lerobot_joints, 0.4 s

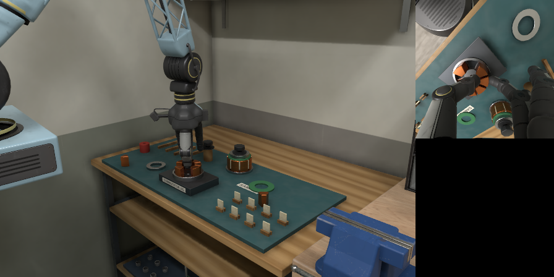R joints 4 35 9 126 -12 18 -34, 583 40 80, 3 3 -100, 66 75 4, 15, tips 0 -21 175, 30 99 175, 0 17 178, -30 99 175. Torso joints 588. Camera -25 -826 497, 59 74 -32, 78 -63 -3
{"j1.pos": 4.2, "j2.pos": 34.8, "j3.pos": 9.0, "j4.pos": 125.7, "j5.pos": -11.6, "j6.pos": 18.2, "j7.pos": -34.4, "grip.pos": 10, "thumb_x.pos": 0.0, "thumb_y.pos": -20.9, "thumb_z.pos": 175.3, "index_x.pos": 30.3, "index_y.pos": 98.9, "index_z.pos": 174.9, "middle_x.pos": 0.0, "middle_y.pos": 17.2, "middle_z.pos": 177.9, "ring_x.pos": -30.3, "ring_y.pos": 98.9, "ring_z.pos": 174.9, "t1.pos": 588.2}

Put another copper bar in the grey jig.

{"j1.pos": 4.1, "j2.pos": 34.9, "j3.pos": 9.0, "j4.pos": 125.7, "j5.pos": -11.7, "j6.pos": 18.2, "j7.pos": -34.4, "grip.pos": 8, "thumb_x.pos": 0.0, "thumb_y.pos": -21.0, "thumb_z.pos": 175.4, "index_x.pos": 30.3, "index_y.pos": 99.7, "index_z.pos": 175.0, "middle_x.pos": 0.0, "middle_y.pos": 17.3, "middle_z.pos": 178.0, "ring_x.pos": -30.3, "ring_y.pos": 99.7, "ring_z.pos": 175.0, "t1.pos": 588.2}
